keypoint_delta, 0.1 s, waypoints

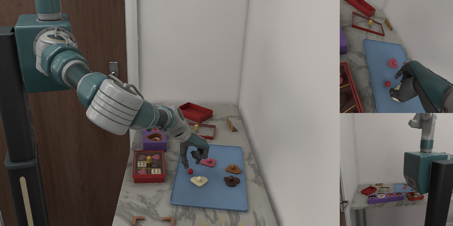R 84 664 1046, 0 100 -1, 81 0 58, 18, tips 15 24 124, 15 70 126, 6 43 74, -10 40 66, -21 39 60. Base. Camera 716, 1 42 91, 100 -1 0

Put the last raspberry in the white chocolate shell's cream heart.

R496517507504500502496500497t500500500i499499500m500500499r500500500l500500500 B500499500
